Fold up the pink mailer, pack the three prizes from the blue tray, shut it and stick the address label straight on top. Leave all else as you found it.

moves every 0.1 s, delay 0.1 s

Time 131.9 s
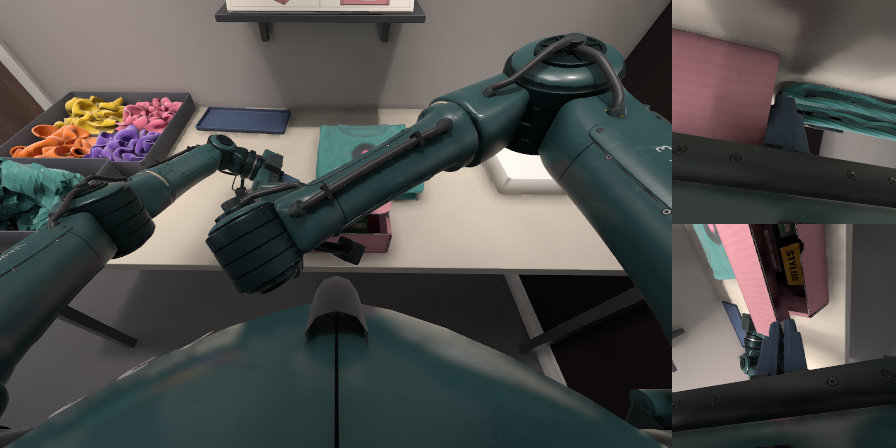C552 R481582321500574567500567426008e547529315 L481621375585553497504500600000e423565307 E500552

R500491518472500500500
R500497523472500500521
R499500525473500500500
R499500525473500500518
R500502525473500501500
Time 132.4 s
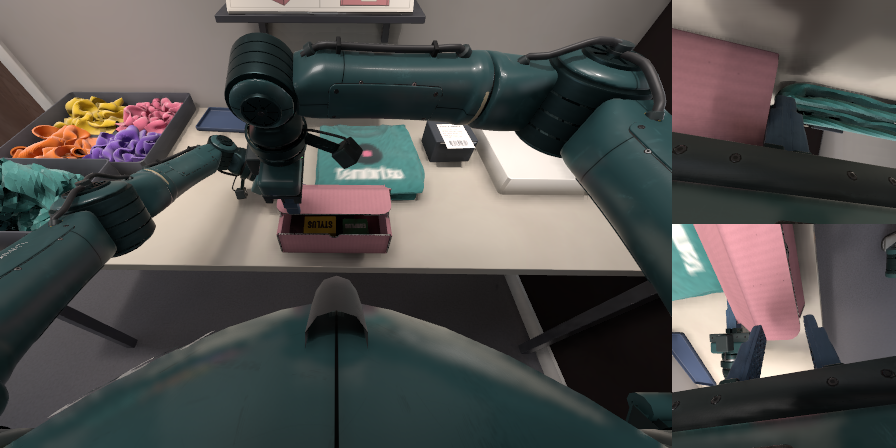C552 R481580333501599515499515401051e555532315 L481621375585553497504500600000e423565308 E500552

R500505524474500501510
R500510521475500500500
R500512518477500499500
R500510512484500500500
R501505506493500500500
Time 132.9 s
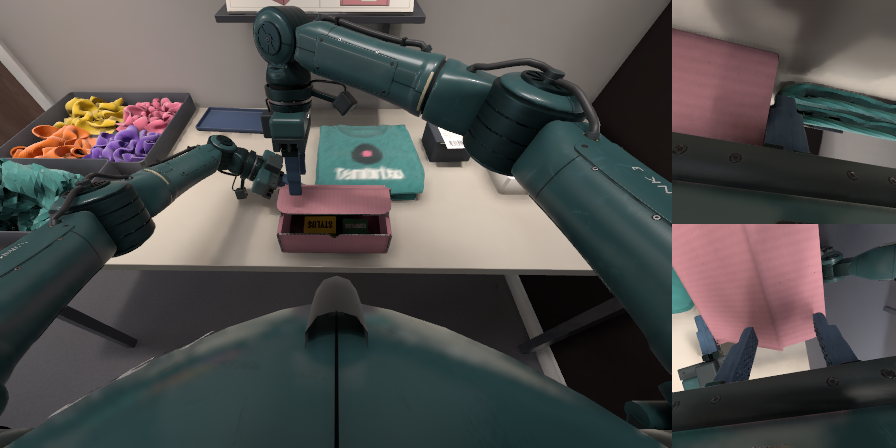C552 R481584342500596471500471404061e542537314 L481622375585553497504500600000e423565308 E500552

hold
hold
R500502500
R500512496
R500522493502500500494
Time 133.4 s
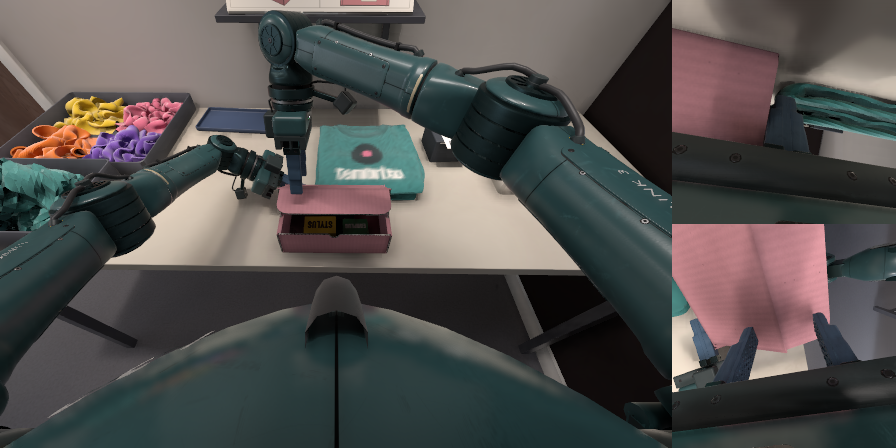C552 R481587342500596471500471404061e542538314 L481621375585553497504500600000e423565308 E500552

R500520495513500500500
R500512499525500500490
R500507502529500500500e527495502
R500507504528500500493e521492501
R500507504527500500500
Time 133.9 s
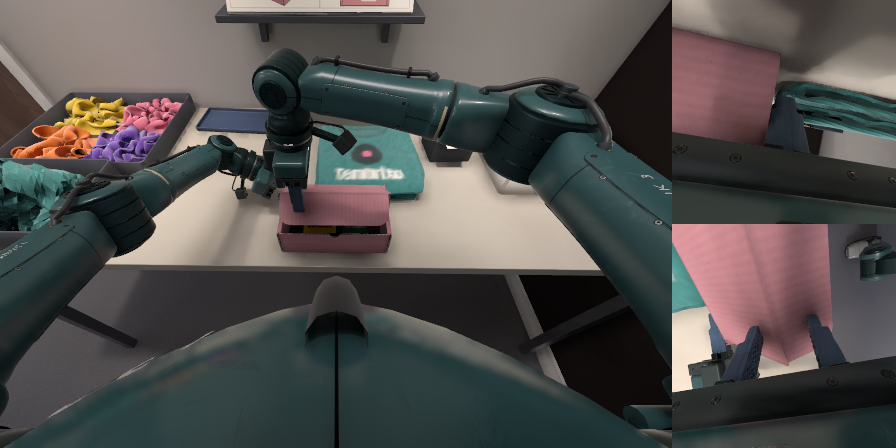C552 R481594342501599511500511401043e553539315 L481622375585553497504500600000e424565308 E500552

R501506505527500500494
R501506505526500500500
R501507504525500500495
R501509502523500500500
R501510501521500500496
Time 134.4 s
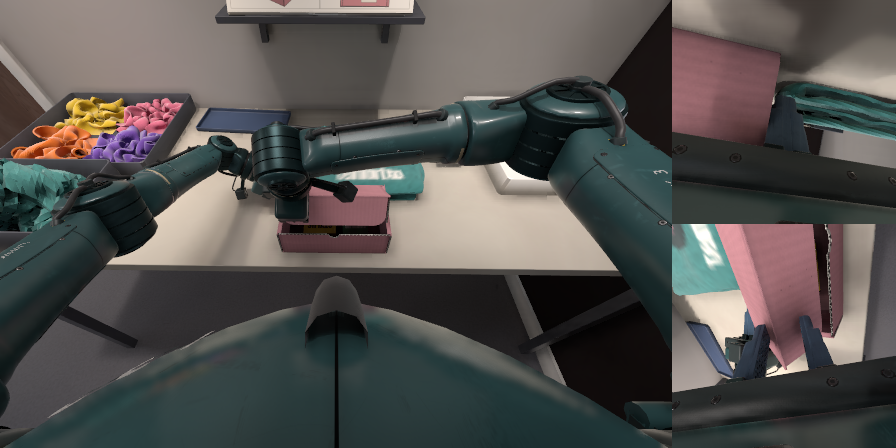C552 R481597342500585552500552415033e555538315 L481622375585553496504500600000e424565308 E500552

R501512500518501499500
R501513499515501499500
R501513499511500499500
R501512499508500500500e492506499
R501508501
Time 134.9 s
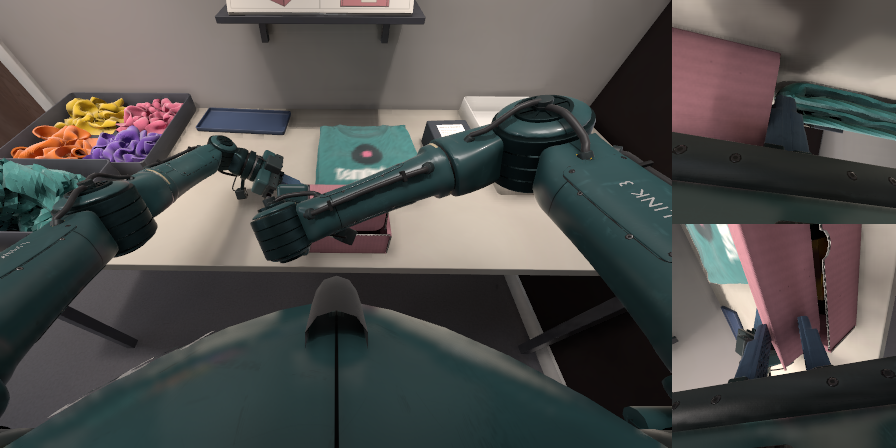C552 R480602340500568573500573432031e552542315 L481622375585553497504500600000e424565308 E500552

hold
hold
R501505501497501499500
R501508499493501499503
R501509499489501499500
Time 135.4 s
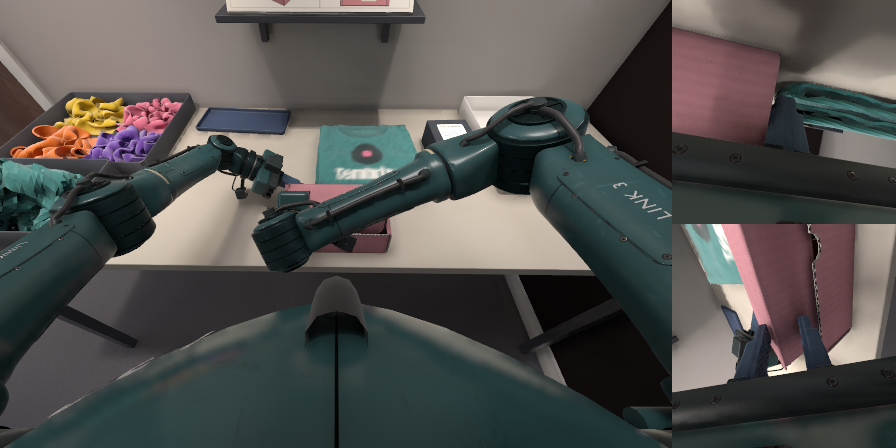C552 R480605339500570571500571430035e551543315 L481621375585553497504500600000e424565308 E500552

R501507499485500499505
R501508497481500500500
R500508494478500500512
R500510493478500500500
R500510493481500500505
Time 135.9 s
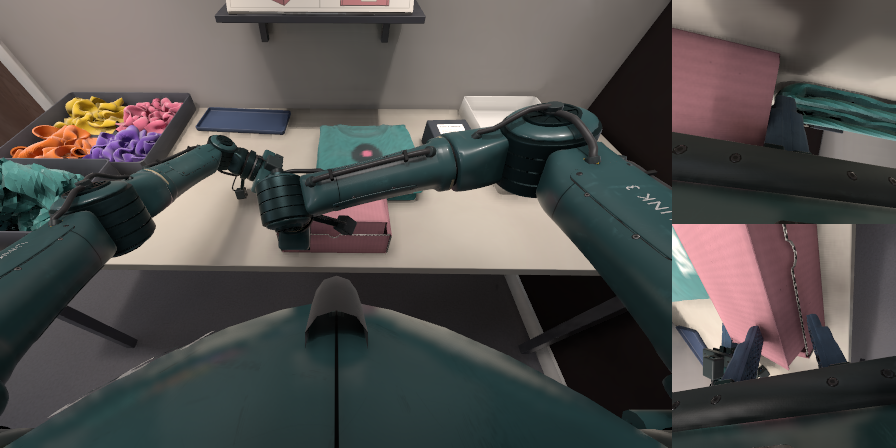C552 R481609337500590543500543410052e555545315 L481621375585553497504500600000e423565308 E500552

R500511493485500500500
R500511495489500500500
R500511498494500500500
R500510500
R500507500
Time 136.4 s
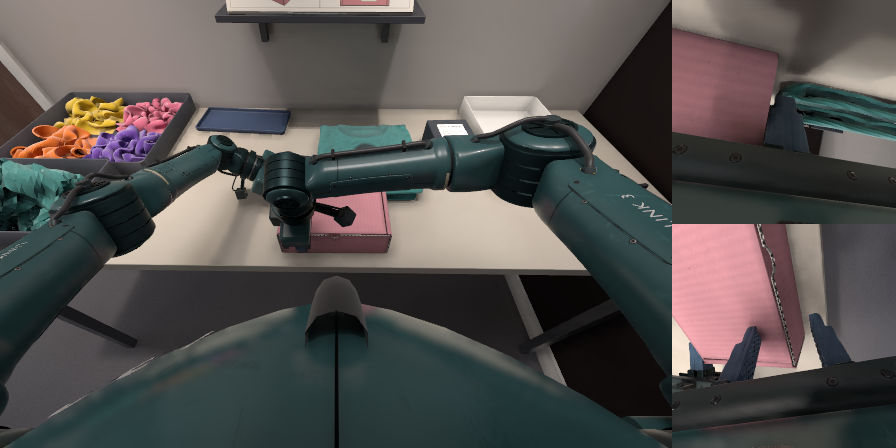C552 R481614334500596527500527404054e555548314 L481621375585553497504500600000e423565308 E500552

hold
hold
R507480501e506484503 L496490503
R516461504e516474504 L491480505500500502500
R528464514 L490475504500500509500
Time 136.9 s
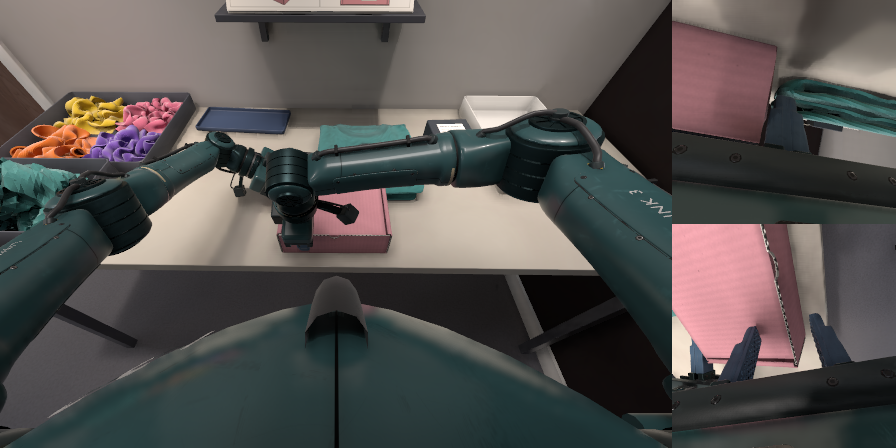C552 R484607335500596528500528404054e558542315 L479617376584554497504500600000e420562308 E500552

R539479523 L492475501500500518510
R543488531 L494474499500499524509
R543493533500500500496 L495475495500499527515
R543494535 L497476491500499528500e495456506
R542494535501500500500 L501479486500499528508e504457508
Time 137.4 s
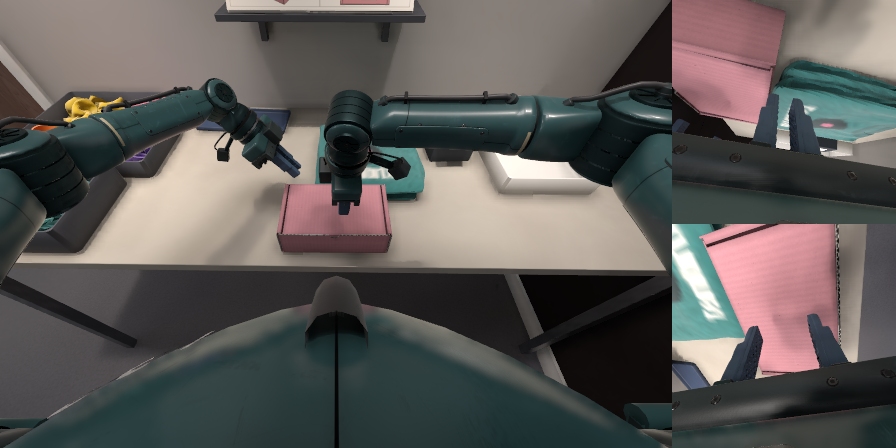C552 R506600351500596527500527404050e577538312 L476604374553584498502501600015e411543310 E500552

R542495535506500500500 L506485481500499527500e511460508
R543496534511500500495 L509491478500499527507
R542494534514500500500 L509494477500499528500
R542495533515499500500 L509496477500499526500
R543497532516499500500 L506497486500499516500
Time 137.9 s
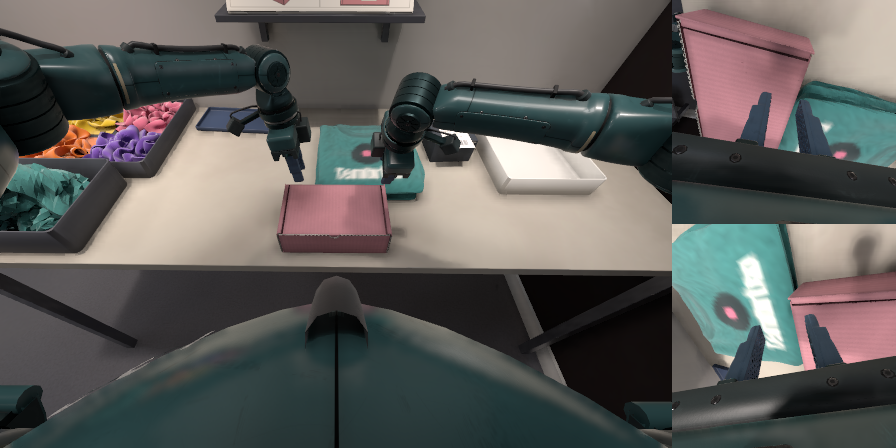C552 R529597369499589545500545411045e593538305 L479598363505600500501500600028e422526314 E500552

R544498532516499500495e526502483 L502499496500500506500
R545500531516499500500e526503481
R545502530516499501500e524505481 L500501500
R546504529516500501500
R546502529516500500496
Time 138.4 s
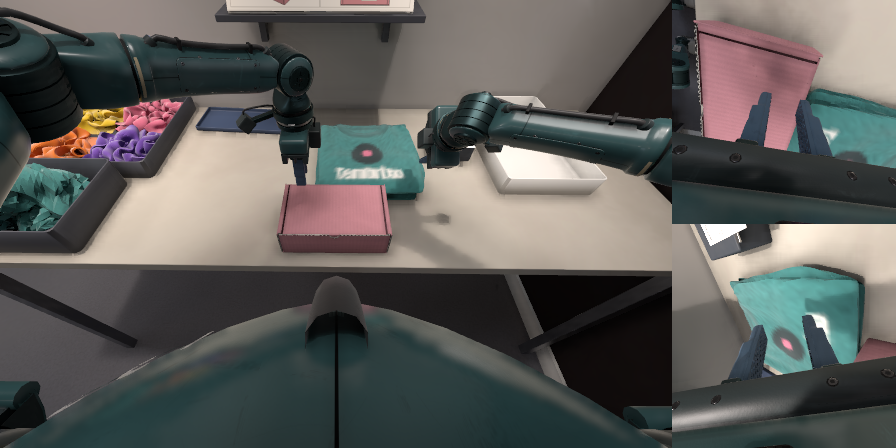C552 R554598386498572569501569428040e606540295 L480598362500600501501499600028e424524314 E500552

R546502528516499500500
R546503528516499501500
R547504529516500501500
R544507525515500500500
R530522508512500500500
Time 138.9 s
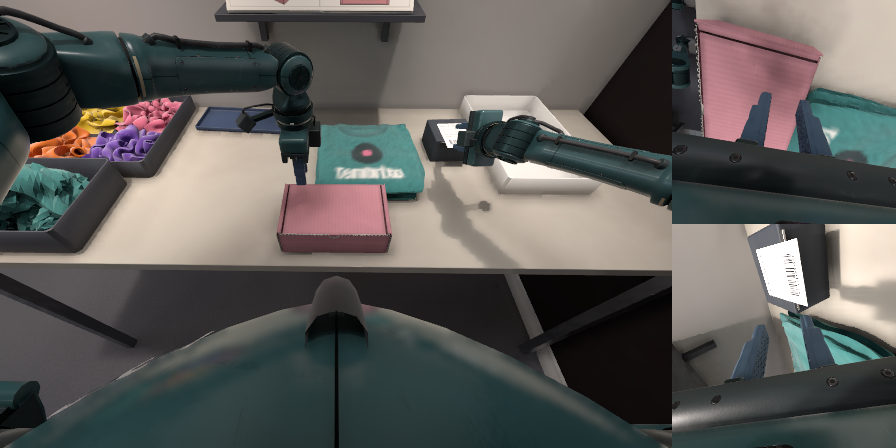C552 R579600401497549587502587451036e611548288 L480598362500600500501500600028e424524314 E500552

R514536491508500500500
R505528489
R501509496502500501500
hold
R499501500500500500500
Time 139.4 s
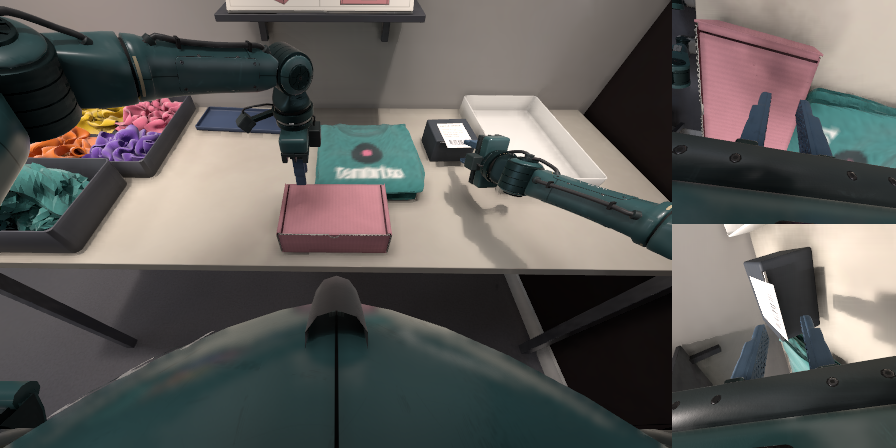C552 R583610398496542591502591458036e611559283 L480598362500600500501500600028e424524314 E500552

hold
R500500500
L501500499
hold
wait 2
R501502514
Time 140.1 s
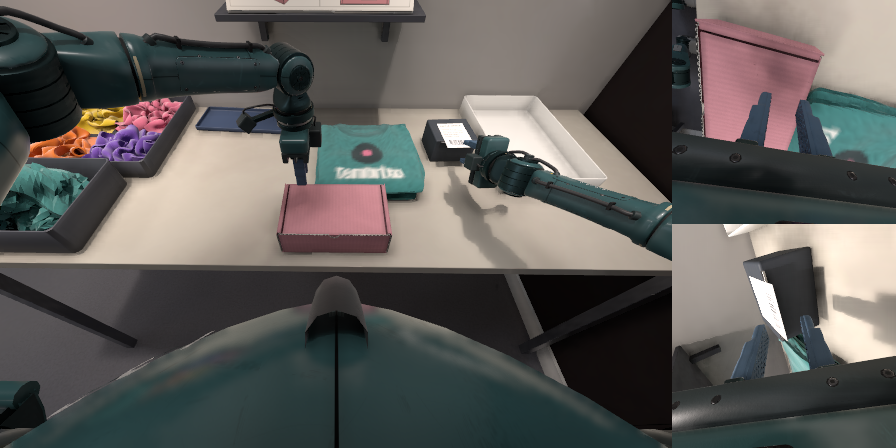C552 R583610398496542591502591458036e611559283 L480598362500600500501500600028e424524314 E500552

R503504526500500500494
R501503524
R501501515500501500478 L500500500
R500498507
R500496503500500500479
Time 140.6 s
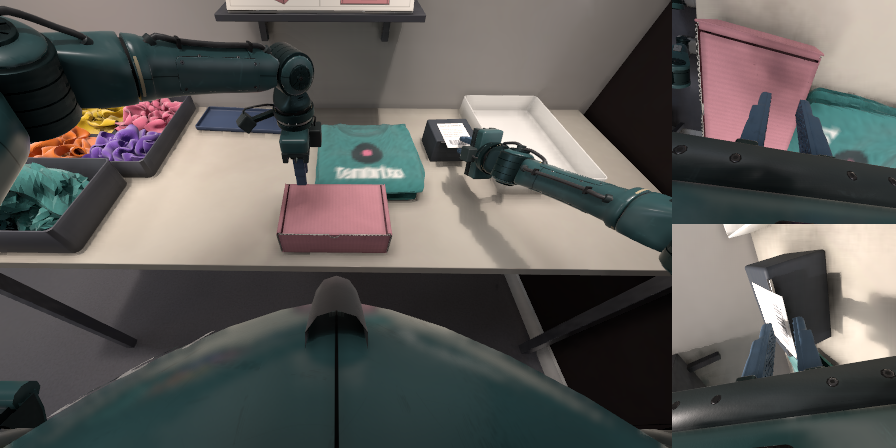C552 R583611408497542591501591458014e604559291 L480598362500600500501500600028e424524314 E500552

R500495501
R500495501
R500499500
hold
hold
